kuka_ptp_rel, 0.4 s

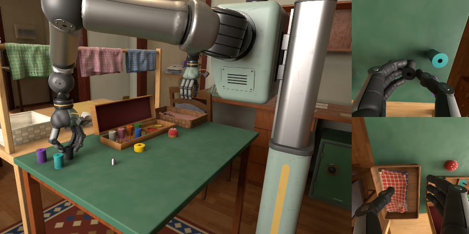R joints 124 56 -122 132 -76 12 73, 401 -268 171, -1 1 -100, 1 100 1, 69, tips 0 -44 145, 23 43 146, 0 43 147, -23 43 146. L joints 102 45 -125 88 -63 10 37, 567 341 43, 1 -1 -100, 9 100 -1, 25, tips 0 19 144, 23 -16 145, 0 -23 147, -23 -17 145. Torso joints 715. Base. Camera -148 809 389, 49 -83 -27, -85 -52 4

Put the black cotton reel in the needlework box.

R: GRIP(69.7)
L: PTP_REL {A1 0.54, A2 0.17, A3 0.16, A4 0.32, A5 -0.53, A6 0.17, A7 0.05}
L: GRIP(10.1)
L: SET_index({index_x 0.0, index_y 1.6, index_z 0.1})
L: SET_middle({middle_x 0.0, middle_y 1.2, middle_z -0.8})
L: SET_ring({ring_x 0.0, ring_y 1.1, ring_z 0.5})
